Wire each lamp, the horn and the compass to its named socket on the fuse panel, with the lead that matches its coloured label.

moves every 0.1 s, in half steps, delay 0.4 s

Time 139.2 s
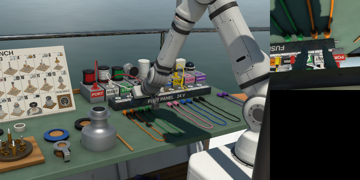C520 R505630570467570563412500453031e557509503

R487536522
R493536515
R496534509
R499526504
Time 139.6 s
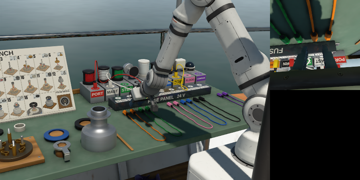C520 R503634573466571562412500452031e555511506

R500516500
hold
hold
hold
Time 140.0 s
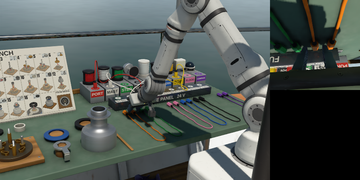C520 R502642576466571562412500452031e551516511

R500500500500500500469
hold
hold
hold
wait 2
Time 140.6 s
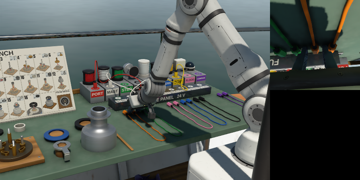C520 R502643576466571562412500452031e550518512

hold
hold
R504482493502500500500
R509460486503498503500
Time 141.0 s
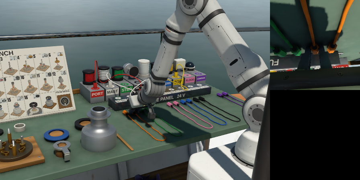C520 R502643576466571562412500452016e549518512

R518424475505494503500
R522398472510486502500
R522390474515464487500
R518402483520444472500
R511420494523434462500
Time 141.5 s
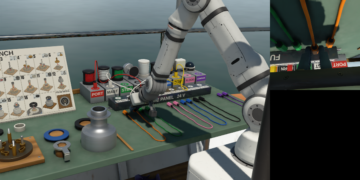C520 R503638574465569563413500451016e552515510

R508438500525432458500
R505448505528434455500
R504454509531438451500
R504460511533440450500
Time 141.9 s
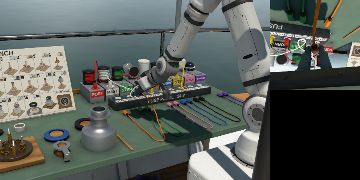C520 R507616569455567559432517429016e567502498

R501466513533442450500
R501474516531448451500
R498480520529452451500
R497484522529454451500
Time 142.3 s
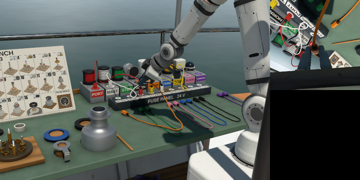C520 R508606570453572551482549415016e577497492

R497488524529454451500
R497492524529456449500
R495496525529458449500
R492502527530458447500
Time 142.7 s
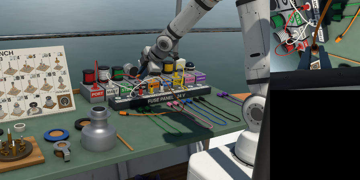C520 R508601574461577551533563430016e578497490

R493506531528458447500
R491510533528460445500
R488518536528462445500
R482530547526464444500
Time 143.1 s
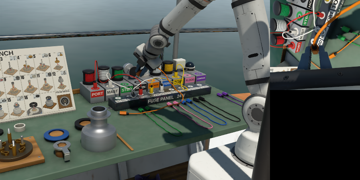C520 R507599579473578557574554460016e575498492

R475544558524468448500
R469562567516480465500
R467570567506492483500
R475558552501500494500
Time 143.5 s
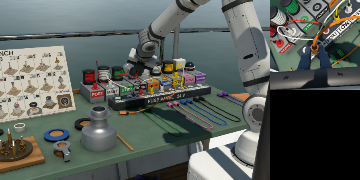C520 R505602586487574566597523493016e567502496

R485538532
R493516513
hold
hold
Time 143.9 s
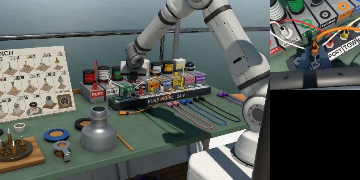C520 R499615600496570571600500506016e554513508

hold
hold
hold
hold
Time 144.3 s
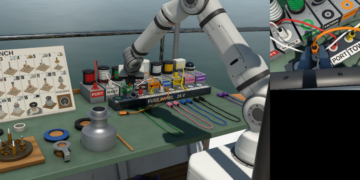C520 R498619603496570571600500506016e550517512

hold
R502508511
R506518520498500498500
R506530518
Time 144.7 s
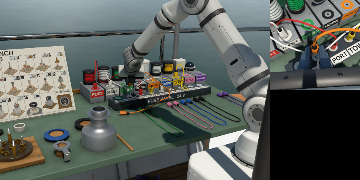C520 R498619603496570571600500506016e550517512

R502536509500500500500
R500536502
R500532498
R499522494
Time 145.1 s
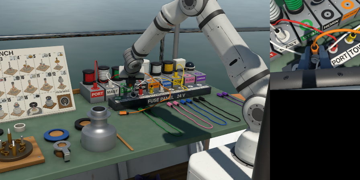C520 R499621605496571571600499506016e550519514

R498512489
R499502487
R499500485
R497498487
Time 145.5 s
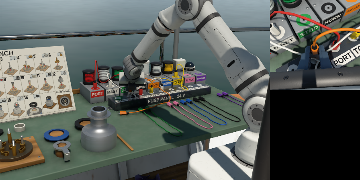C520 R499628606496570571600499506016e547522517

R498500491
R499500496
R500502498
R500506500
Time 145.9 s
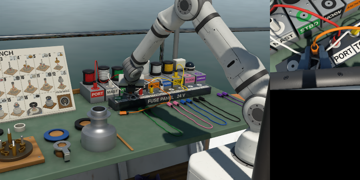C520 R498629603496570571600499506016e547522516

R500512500
R500518500
R500524500498500500500
R500530500
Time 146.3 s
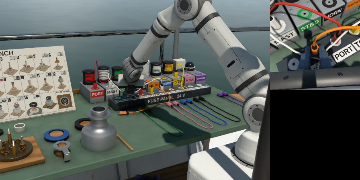C520 R498629602496570571600500506016e546522516

R500536500
R500534500
hold
hold
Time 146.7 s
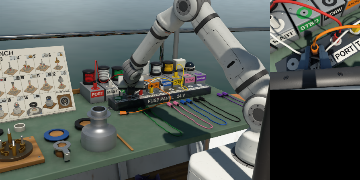C520 R498631603496569572600500506016e546523516

R500512500
R500500500
R500496498
hold
R500496498500500500500
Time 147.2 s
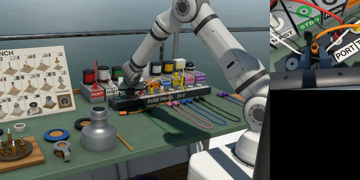C520 R498632603496569572600499506016e545524517

hold
hold
R500496498500500500512
hold
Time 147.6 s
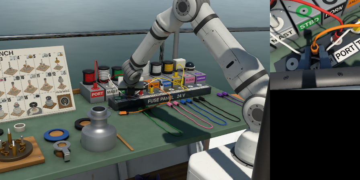C520 R498632603497571571600499506016e546524516

hold
hold
hold
hold
hold
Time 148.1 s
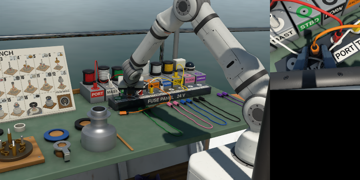C520 R498631602496571571600499506028e546523516

hold
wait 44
R503488488500498500500
R504472474502496500500
R504448454502494502500
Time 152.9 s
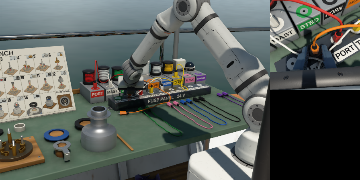C520 R498631602497571571600499506028e546523516

R504430435501492504500
R504420423500492510500
R508420418496496518500
R506432426486504536500
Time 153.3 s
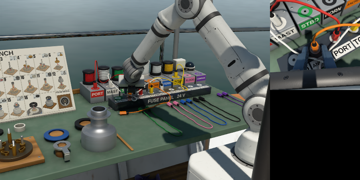C520 R498628599495570571600500507028e547521514

R506446436476510552500
R504464452469516559500
R502478462463520557500
R500490471458524552500
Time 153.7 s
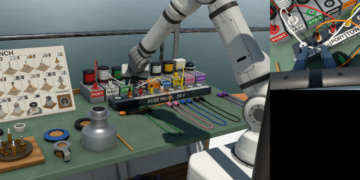C520 R499612583485570570599510511028e557508501

R500498480453524549500
R501508486449526546500
R503516488446528542500
R502524490441528536500
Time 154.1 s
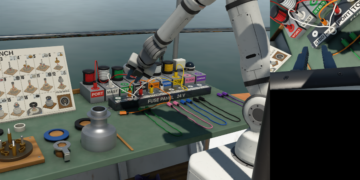C520 R499605573463573557586550493028e570500493

R503530495436528531500
R502534500434530529500
R499538504433530526500
R497540505432528522500
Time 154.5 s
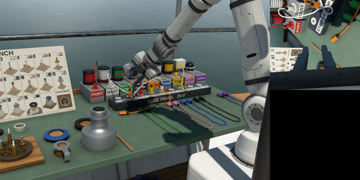C520 R500607570447576538562565456028e574499495

R496542507431526518500
R496554507432524512500
R494564509437522507500
R492560507456512503500
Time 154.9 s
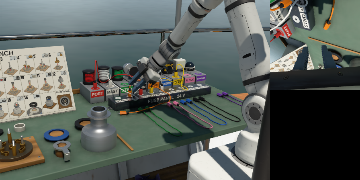C520 R500614570436576514536546419028e573503505

R493546503480504500500
R496526499
hold
hold
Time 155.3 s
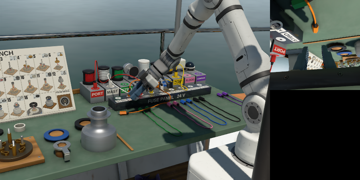C520 R498626572430571491519505402028e569513521

hold
hold
hold
R488514497500502500500
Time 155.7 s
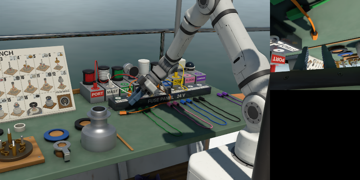C520 R498631572431571487518500402028e566519526

R477528495
R469536493500504500500
R471534494
R479534493
R488534497
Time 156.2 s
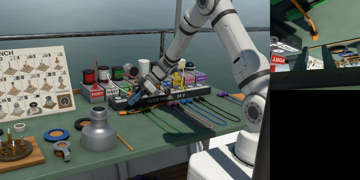C520 R496632571430571488517500402028e566519527

R494526499
R498516500
hold
R502502500
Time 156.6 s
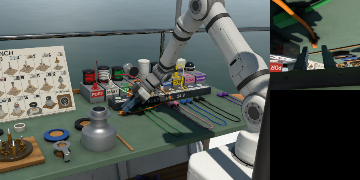C520 R491640570430571489516501401028e560524529

R502500500500500500472
hold
hold
hold
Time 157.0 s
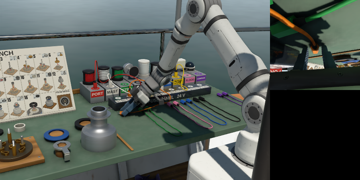C520 R490643570430571489516501401028e559526531

hold
hold
hold
hold
